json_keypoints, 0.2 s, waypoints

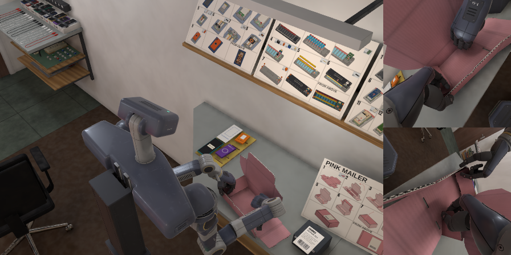R 498 -152 21, 44 -1 -90, -13 99 -7, 0, tips 27 54 118, 18 59 125, 5 50 121, -12 55 122, -26 56 109. L 421 21 53, -15 1 -99, -94 32 14, 8, tips 15 -30 124, 16 -62 125, 7 -44 67, -10 -41 60, -22 -40 54. Base. Camera -369 -809 1545, 44 59 -68, 78 -63 -5
{"right": {"points": [444.9, -151.2, 128.9, 499.4, -161.8, 22.0, 496.8, -142.0, 20.6], "thumb": [26.7, 53.6, 117.7], "index": [17.7, 59.5, 124.8], "middle": [4.5, 50.0, 121.3], "ring": [-12.1, 54.7, 121.7], "little": [-26.2, 56.2, 108.9]}, "left": {"points": [438.2, 20.0, 171.9, 407.7, 25.9, 55.2, 433.4, 17.0, 51.3], "thumb": [15.1, -30.3, 123.6], "index": [16.3, -62.1, 124.6], "middle": [6.7, -43.6, 67.3], "ring": [-10.3, -41.5, 60.0], "little": [-21.5, -40.2, 54.3]}, "base": [0.0, 0.0, 0.000]}

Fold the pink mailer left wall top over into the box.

{"right": {"points": [444.4, -150.4, 116.4, 497.7, -161.1, 8.9, 494.9, -141.4, 7.4], "thumb": [21.7, 76.8, 100.9], "index": [19.4, 34.9, 113.6], "middle": [4.7, 48.5, 120.3], "ring": [-12.1, 54.6, 121.7], "little": [-26.5, 56.4, 108.9]}, "left": {"points": [439.6, 17.3, 172.5, 410.4, 22.7, 55.6, 432.8, 15.0, 52.1], "thumb": [15.3, -33.0, 123.4], "index": [15.8, -61.4, 124.3], "middle": [6.6, -43.6, 66.5], "ring": [-10.5, -41.7, 59.8], "little": [-21.1, -40.1, 54.7]}}
